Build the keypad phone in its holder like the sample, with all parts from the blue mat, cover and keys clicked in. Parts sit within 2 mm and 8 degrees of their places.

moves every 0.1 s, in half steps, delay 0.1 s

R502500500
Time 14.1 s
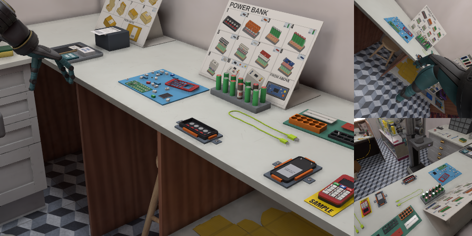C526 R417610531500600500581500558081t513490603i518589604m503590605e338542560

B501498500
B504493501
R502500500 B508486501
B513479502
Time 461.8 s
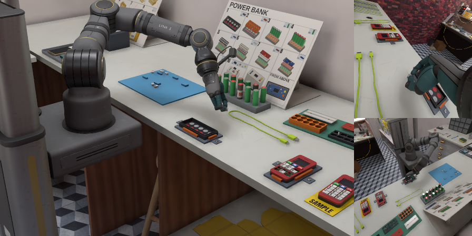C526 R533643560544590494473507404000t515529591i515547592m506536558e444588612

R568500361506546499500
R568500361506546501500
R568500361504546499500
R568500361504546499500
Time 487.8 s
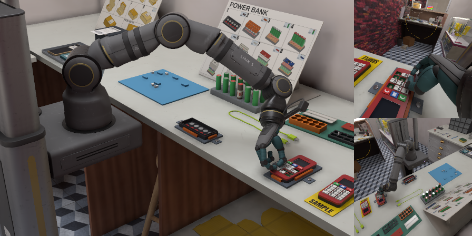C526 R559654500535581453419500441001t515529591i515547592m505537557e495581551

Ri499503500
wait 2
R500498500
R500496500502500502500
R500496500511500508500
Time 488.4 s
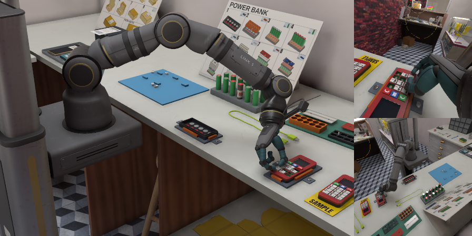C526 R559654500535581453419500441006t515525591i515551592m505537557e495581551

R502496498522502514500t500502500i500501500m500500502
R502496498529502521500m500499503
R503496496532504524500i500501499m500499503
R502496498534504524500m500500503
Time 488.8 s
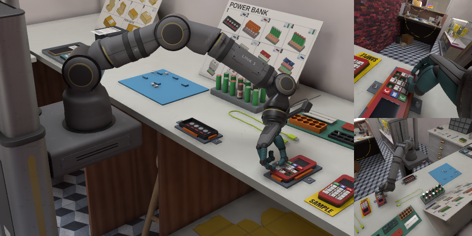C526 R559654500529586459419500442005t515526591i515551592m505537559e495582548

R502496498534504524500t500501500
R502496498525502518500
hold
Ri500499500
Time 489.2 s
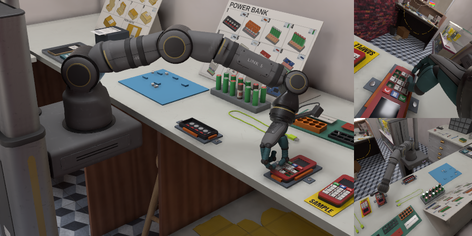C526 R559654500517595475417500444005t515527591i515552592m505536562e497589543

R500500500502500500500t499502500i500497500
Rt500504500i501495500
Rt500504500i501495500
Rt500504500i500495500
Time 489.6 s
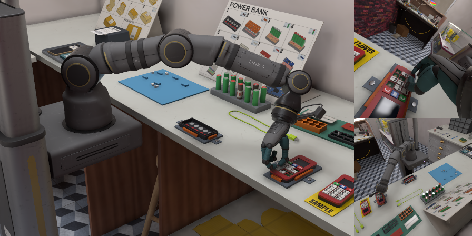C526 R559654500515596477417500443002t514529591i515550592m505536562e498590542

Rt500503500i500495500
Rt500503500i501495500
Rt500504500
R500500502t500500499i500499499
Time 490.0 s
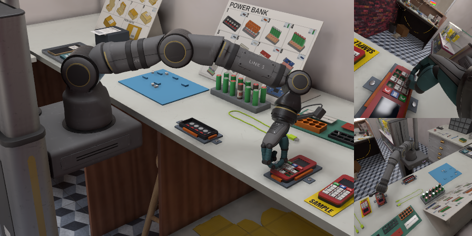C526 R559654500515596477417500444000t515533591i516544592m505536562e498590542

R500502502t500503498i500497498m500500499
R500508502m500500498
R500512500m500500497
R500514500
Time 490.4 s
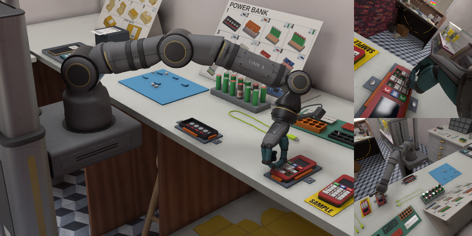C526 R559654500516596477417500444000t514534590i516543592m505537561e498590542

R500516500m500500498
Rt501505498i501495497
Rt501508496i501492495m500500497
hold
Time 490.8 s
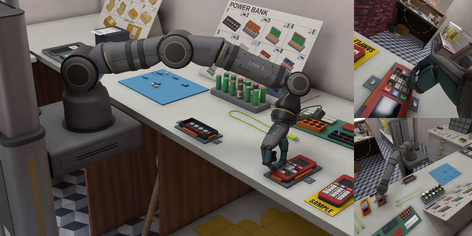C526 R559655500516596477417500443000t514534590i516543591m505537558e498591542

Ri501493496m500500497
hold
Rm500500498
Rm500501498
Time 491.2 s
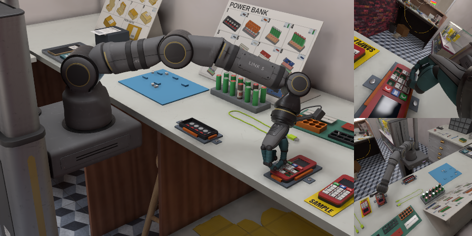C526 R559655500516596477418500443000t514534589i517542590m505537555e498591542

hold
R498510500
R498504500
R498496500
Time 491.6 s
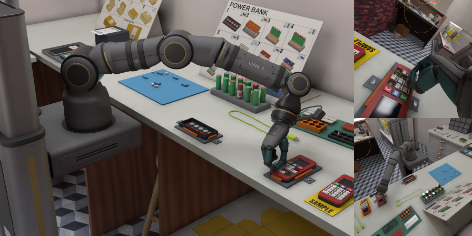C526 R559655500516596477418500443000t514534589i516542590m505538553e498591542

R498490500t501503499i500498498m500500502
R497484504500498500500t501495501i499507500m500497504
R495476515498488500500t500489502i498513501m500499508
R493470531498476500500t500488502i498512501e477430516
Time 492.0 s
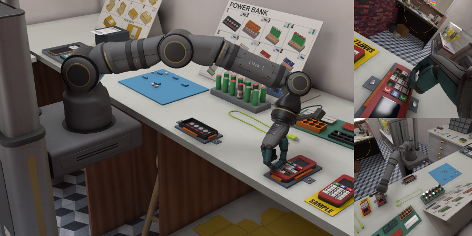C526 R559654500516596477418500443000t514534589i516544591m505537555e498590542

R484468556498454498500t500492501i499508501
R476472579501436496500m500500502
R468480604503414492500m500500501
R461490621506402491500m500500501
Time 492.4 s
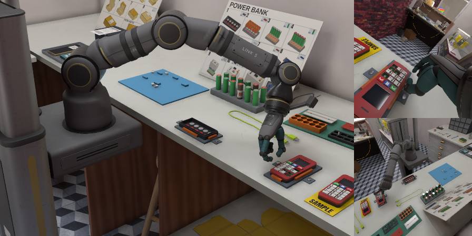C526 R558650506521596480430500429011t515523591i514556592m505536561e493576546

R458498631510394491500
R453502634512390492500
R453502634515388494500
R451502634517388495500
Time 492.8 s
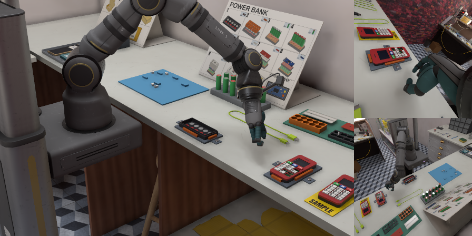C526 R553648526532595498477506403011t515523591i514556592m505536562e478558552

R451502634518388499500
R449502631520388501500
R447502631518388503500
R445502631516388503500
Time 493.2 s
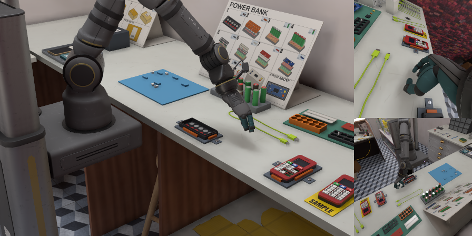C526 R545649547527593525536514408011t515523591i514556592m505536562e464549553

R444502626514392502500
R443502622512396502500
R441502622508396499500
R439502623507394497500
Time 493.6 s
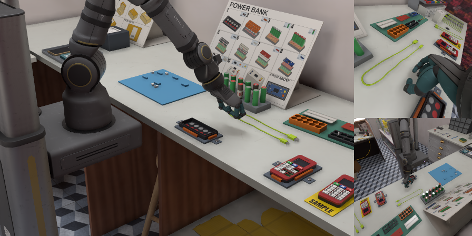C526 R536649568505591542580521444011t515523591i514556592m505536562e457546550

R434500629507392495500
R429496630509392493500
R425490631510394490500
R419490630512394488500
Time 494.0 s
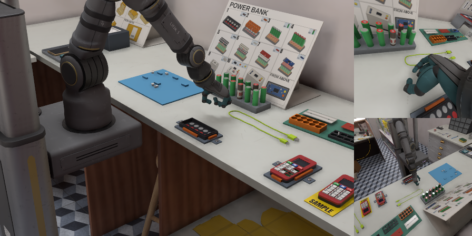C526 R524650587482590539598521497011t515523591i514556592m505536562e459548538

R415492630514394488500
R411494629516394489500e595604421
R408494626518394491500
R404496626517394493500
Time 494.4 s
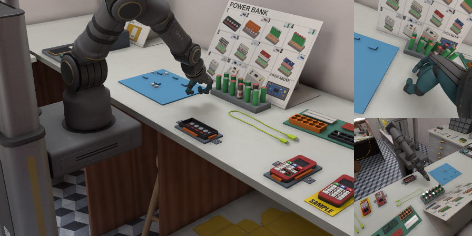C526 R510649607468590530585514551011t515523591i514556592m505536562e469557526

R402496625519394497500
R398498625516394499500
R398502621516398503500
R400508613511402504500
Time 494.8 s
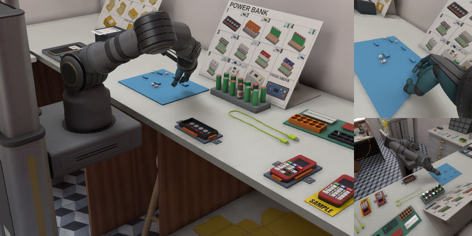C526 R495648626458589516544505590011t515523591i514556592m505536562e487578523

R413514597507416505500e564608614
R428520579505430505500
R451520552503452505500
R470518531502472502500
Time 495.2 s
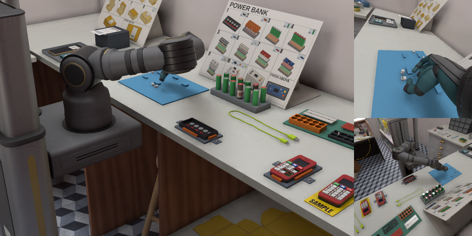C526 R480650642453588498497501600011t515523591i514556592m505536562e499595540

R485512514
hold
R498504502500498500500
hold
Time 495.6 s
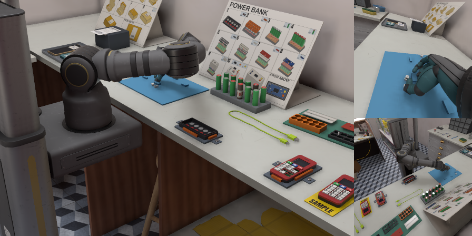C526 R476653645452588492484500599011t515523591i514556592m505536562e500600546

hold
hold
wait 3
R496502501500502500500
R491506503500504500500
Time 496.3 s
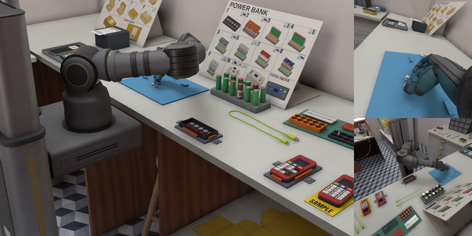C526 R476653645452588492484500599011t515523591i514556592m505536562e500600547

R488512502
R488516502
R490518500500502500500
R496516501
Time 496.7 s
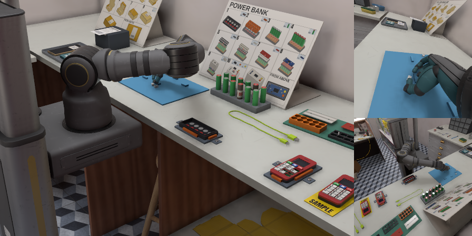C526 R475655646452588493486500599011t515523591i514556592m505536562e500600547

R498512502
R500508500
hold
hold
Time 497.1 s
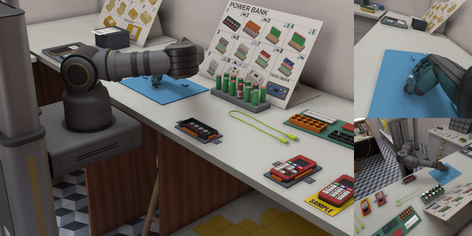C526 R474657646452588493486500599011t515523591i514556592m505536562e500600547

hold
Rt500505500i501495500
hold
Ri500495500
Ri500495500
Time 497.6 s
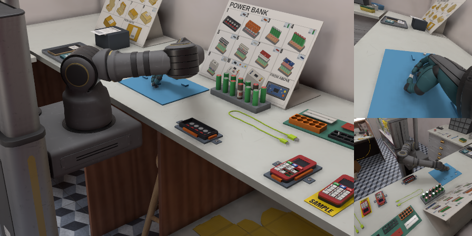C526 R474657646452588493486500599006t515526591i515553592m505536562e500600547

Rt500501500i500495500
Rt500501500i501494500
Rt500500498i500498498m500500499
Rm500500498
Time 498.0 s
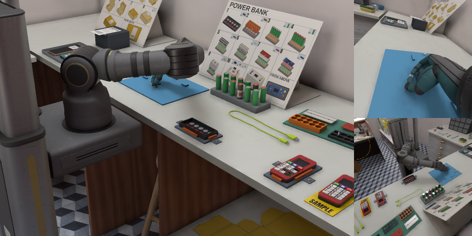C526 R474657646452588493486500599004t515527591i515549593m505536562e500600547

Rt501504498i501496498m500500497
hold
Rt500504499m500500498
hold
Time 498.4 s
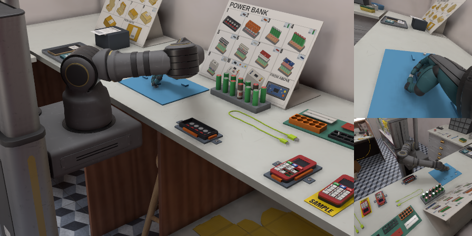C526 R474657646452588493486500599004t515526591i516548592m505536560e500600547

hold
R500496500
R500492500
R500478500
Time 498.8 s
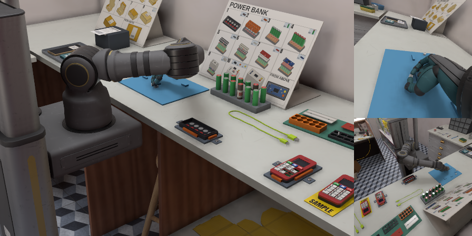C526 R474657646452588493486500599004t515526591i516548593m505536559e500600547

R500462500
R500450500
R500448500
R500460500
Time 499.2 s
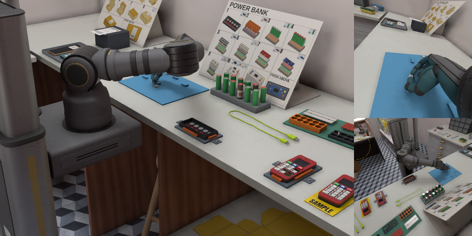C526 R474652646452588493486500599004t515526591i516548593m505536559e500598547

hold
hold
hold
hold
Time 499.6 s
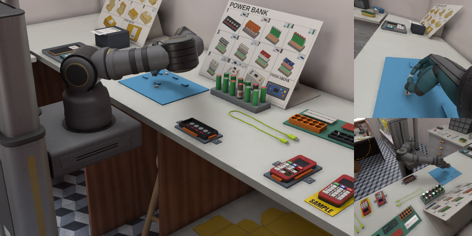C526 R474648646452588493486500599004t515526591i516548593m505536559e499596546

B500499500
B500491500
B500476500
B499460501
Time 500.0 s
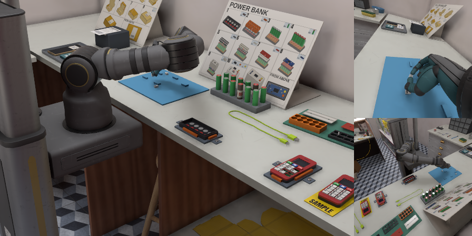C526 R475648645452588493486500599004t515526591i516548593m505536559e500596546

B499449501
B499446501
B499452500
B499464500
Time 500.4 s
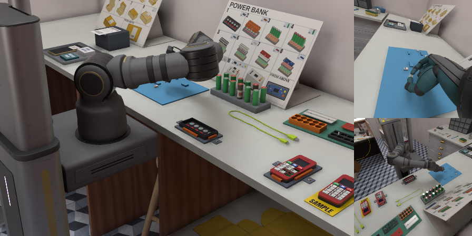C526 R488647629452587493486500599004t515526591i516548593m505536559e512596531

R498500502 B499481500
Rt501503499m500500499
hold
hold
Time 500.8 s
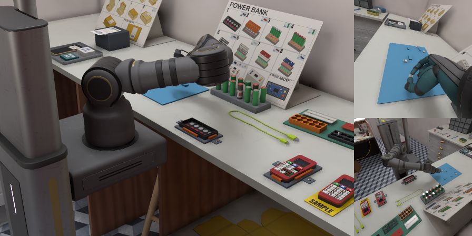C526 R492647623452588493486500599004t515526591i516548593m505536558e517596523

hold
R510500491500508500500
R521500483500518500500
R544500465500536500500
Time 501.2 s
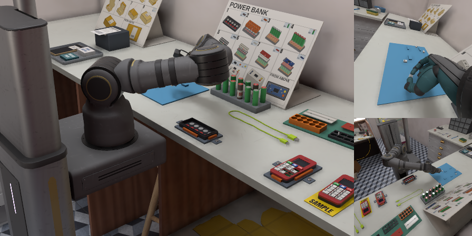C526 R492647623452588494488500599004t515526591i516548593m505536558e517596523

R570498447498554498500
R594498427498574498500
R610498411496590497500
R621500399496600497500
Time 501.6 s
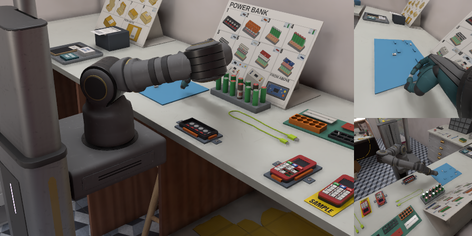C526 R503647615453588507517501599004t515526591i516548593m505536558e514589513

R624500391496606499500
R622502389496606499500
R618502388496604499500
R614502388496600499500
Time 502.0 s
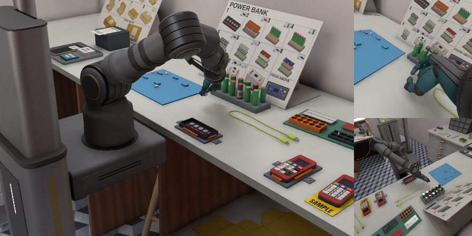C526 R522648600464589529566502575004t515526591i516548593m505536558e501570502

R609500385494598499500
R603498384494594499500
R595496384494588499500
R584494388496582499500
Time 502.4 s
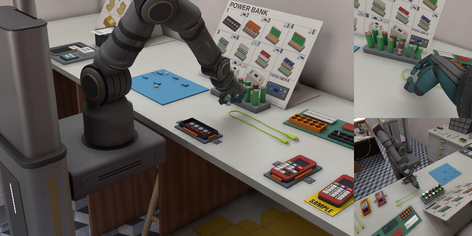C526 R539648582482589541595505532004t515526591i516548593m505536558e486553511

R575494391496576499500
R567494394496570499500
R560494395496564499500
R553494391496562501500
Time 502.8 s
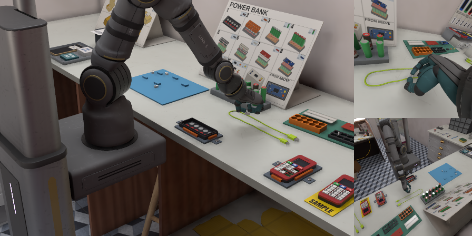C526 R551648566499590544600505491004t515526591i516548593m505536558e479547523

R547496388496558501500
R542498381495558503500
R539500377495556503500
R534502372495554505500
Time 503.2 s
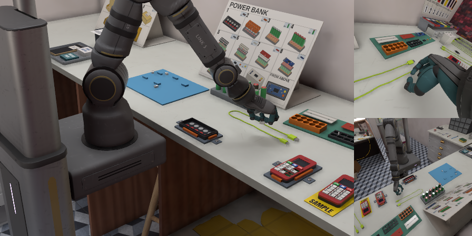C526 R559647548512590541592505460004t515526591i516548593m505536558e477546529

R528504369495550505500
R523504366497548506500
R517504365497544506500
R513504364497542506500
